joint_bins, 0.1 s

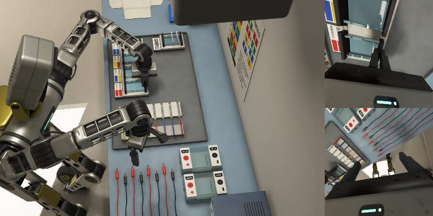R joints 137 1 -126 49 -35 100 -142, 490 -44 332, 0 0 -100, 0 -100 0, 110. L joints -32 90 31 114 -90 89 -43, 341 420 49, 0 0 -100, 92 39 0, 7. Torso joints 330. Base. Camera 748 -671 1559, -16 54 -83, 96 29 0

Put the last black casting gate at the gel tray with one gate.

128 128 128 128 128 128 128 255 128 128 128 128 128 128 128 14 128 128 128 128
